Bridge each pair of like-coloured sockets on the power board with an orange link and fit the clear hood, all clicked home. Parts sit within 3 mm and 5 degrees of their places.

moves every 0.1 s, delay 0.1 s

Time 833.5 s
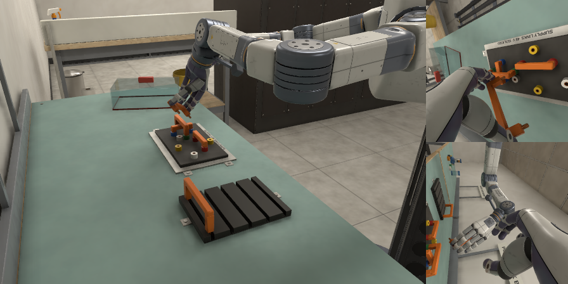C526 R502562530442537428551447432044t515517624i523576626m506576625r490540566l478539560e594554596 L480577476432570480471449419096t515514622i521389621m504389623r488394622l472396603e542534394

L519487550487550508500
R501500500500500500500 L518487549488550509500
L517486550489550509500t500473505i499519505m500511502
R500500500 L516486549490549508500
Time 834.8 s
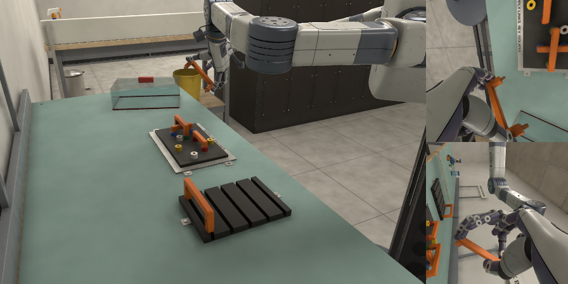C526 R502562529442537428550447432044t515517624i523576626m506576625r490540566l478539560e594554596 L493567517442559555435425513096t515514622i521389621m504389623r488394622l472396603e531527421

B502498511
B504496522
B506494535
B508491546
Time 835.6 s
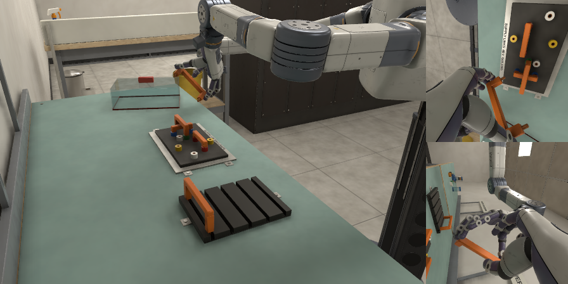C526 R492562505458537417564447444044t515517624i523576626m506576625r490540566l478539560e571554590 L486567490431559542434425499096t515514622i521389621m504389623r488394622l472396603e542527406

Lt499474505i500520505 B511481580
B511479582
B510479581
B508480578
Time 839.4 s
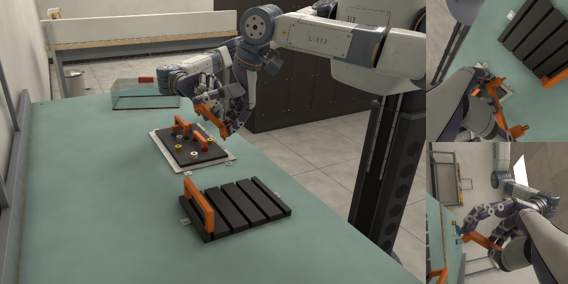C526 R501567428509537408583446487007t515536623i524558626m506558625r490540560l479539555e521555539 L503567424420559499445425464096t514515622i521391622m504391624r488394622l472396603e597527383

Rr500501498l500501498 Lt501502499i500498499m500498499r500498499l500498498
Lt500504497i500496497m500496497r500495498l500496497
L505496500t500508495i500489492m500490493r500488493l500490493
R500500501501500500500t508548466r499501499l500501499 L513491500t498510493i500487491m500489493r500489493l500488491
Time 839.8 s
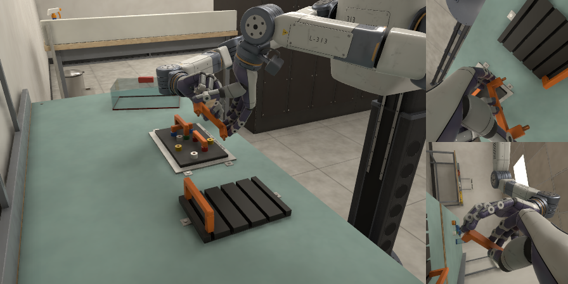C526 R501567428509537408583446487007t515536623i524558626m506558625r490541558l479540552e521555539 L503567424420559499445425464096t515518620i521389620m504388622r488392621l472395601e598527382

R499502506505502499500 L519486500t499507495i500493496m500493496r500490493
R497505515513506497500 L520485500t500503497i500499500l500496496
R493509528524511495500r500501499l500501499 L515489500
R489514541534516492500 L508495501t501500500l500499499
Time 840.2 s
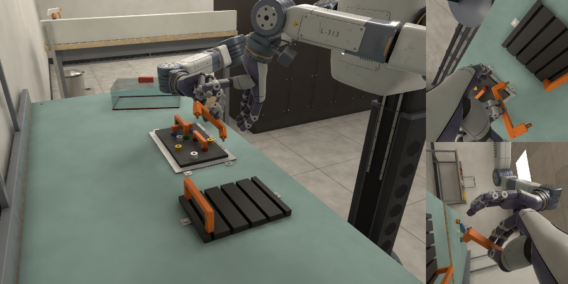C526 R500568431507544410582446480007t515536623i524558626m506558625r490541557l478541552e520554543 L509562424419559499445425464096t514527614i521378614m504378616r488379612l472383593e602525380

R487518548540519491500
R486520549543521490500
R486521548544521490500
R485522546544520489500
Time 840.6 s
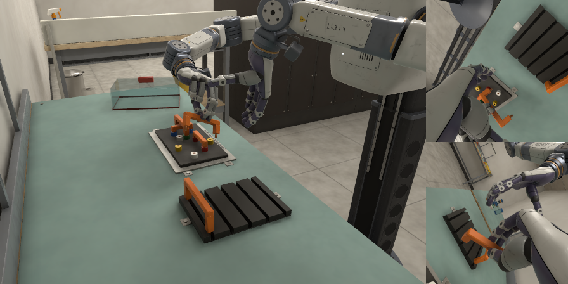C526 R495577449496582443566460437007t515536623i524558626m506558625r490542556l478542551e516538561 L511561425420559499445425464096t515527614i521379614m504378616r488378612l472383592e603525379

R486524541539518490500
R488525531530514493500
R493523520519509496500
R497517509510504498500
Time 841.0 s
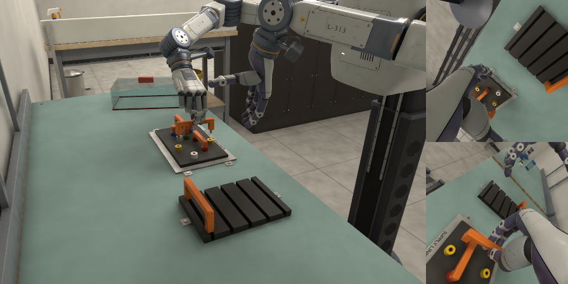C526 R489587467498600491545493411007t515536623i524558626m506558625r490542556l478542551e515522559 L511561425420559499445425464096t515527614i521379614m504378616r488378612l472383592e603525379

R499509502
R501504500
Ri493469483r500501499
hold
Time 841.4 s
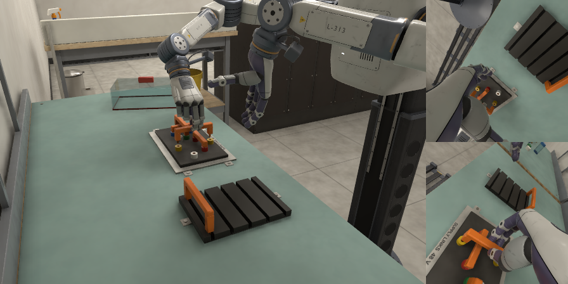C526 R489592469500600500541500409007t515536623i524558626m506558625r490542556l478542551e515522557 L511561425420559499445425464096t515527614i521379614m504378616r488378612l472383592e603525379

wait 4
R500499500
hold
hold
R499501500499501500500
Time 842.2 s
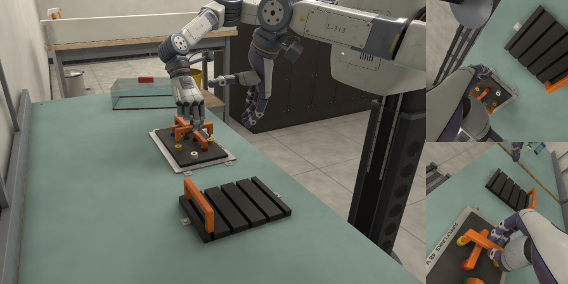C526 R489592469500600500541500409007t515536623i524558626m506558625r490543556l478542551e515522557 L511561425420559499445425464096t515527614i521379614m504378616r488378612l472383592e603525379

R499503500498501499500
R499507500497501499500
R500509500497501499500
R500508500498501499500
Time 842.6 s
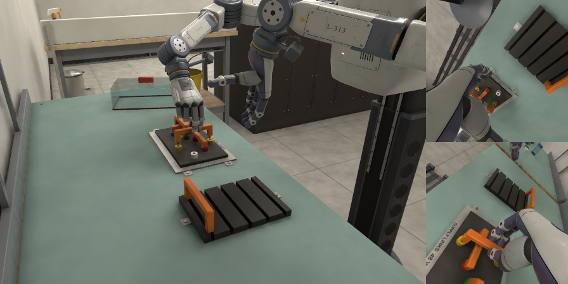C526 R488593469501600498540497409007t515536623i524558626m506558625r490543556l478542551e515524558 L511561425420559499445425464096t515527614i521379614m504378616r488378612l472383592e603525379

R500504500
hold
hold
hold
R500507500
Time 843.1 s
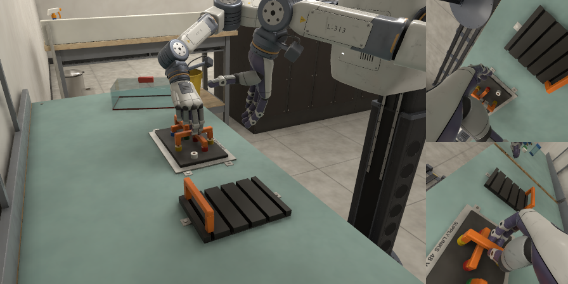C526 R488595469502600496540496408007t515536623i524558626m506558625r490543556l478542551e515526559 L511561425420559499445425464096t515527614i521379614m504378616r488378612l472383592e603525379

R500513500
R500517500
R500520500
R500521501i493471484
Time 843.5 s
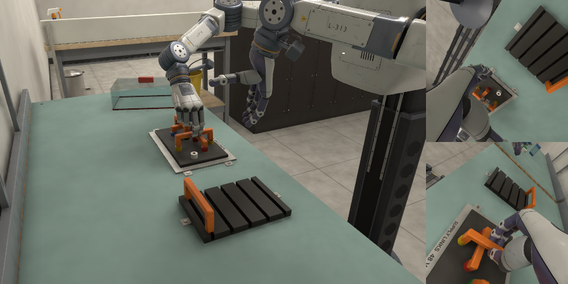C526 R489596469501600495540495408007t515536623i524558626m506558625r490543556l478542551e515527558 L512561425419559499445425464096t515527614i521379614m504378616r488378612l472383592e603525379

R499519501
R499511501
R499504501
R499499500
